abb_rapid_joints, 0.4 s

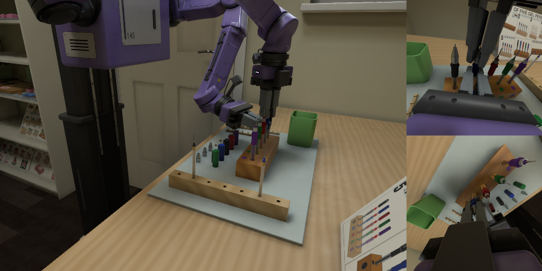R joints 118 3 43 81 -30 -66 111, 530 -22 137, 0 0 -100, -64 -77 0, 12. L joints 101 -5 31 106 -29 96 120, 526 -21 95, 93 -30 -21, -31 -95 0, 12. Torso joints 765. Base. Camera 630 -701 333, -36 86 -37, 92 39 2
T_ROB_R: MoveAbsJ [117.5,2.5,42.7,80.8,-29.9,-66.0,110.7], vmax, fine, tool0;
T_ROB_R: g_MoveTo 12.0;
T_ROB_L: MoveAbsJ [100.8,-4.8,31.4,106.2,-28.9,96.0,120.4], vmax, fine, tool0;
T_ROB_L: g_MoveTo 11.7;
Set_torso [764.8];
Set_base [0.0,0.0,0.0];

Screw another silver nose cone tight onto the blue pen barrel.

T_ROB_R: MoveAbsJ [119.0,0.8,40.2,80.7,-26.8,-64.2,119.7], vmax, fine, tool0;
T_ROB_R: g_MoveTo 26.8;
T_ROB_L: MoveAbsJ [100.8,-4.8,31.4,106.2,-28.8,96.0,120.3], vmax, fine, tool0;
T_ROB_L: g_MoveTo 23.7;
